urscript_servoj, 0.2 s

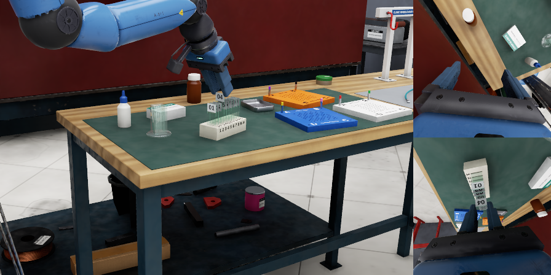R joints -18 15 83 2 -66 -3, 621 -38 973, 50 19 -85, -35 94 0, 24. L joints 10 27 90 1 -112 129, 590 299 1078, 9 0 -100, -66 -75 -6, 94. Torso joints 830. Camera -32 -1042 1230, 50 81 -30, 85 -52 1
servoj([-0.3071, 0.2676, 1.4457, 0.0305, -1.1564, -0.0494]) # right
rq_move(189) # right
servoj([0.1667, 0.4748, 1.5707, 0.0109, -1.9599, 2.2533]) # left
rq_move(0) # left
set_torso([0.830])

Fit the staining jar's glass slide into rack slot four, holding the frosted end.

servoj([-0.3070, 0.2684, 1.4373, 0.0307, -1.1492, -0.0498]) # right
rq_move(199) # right
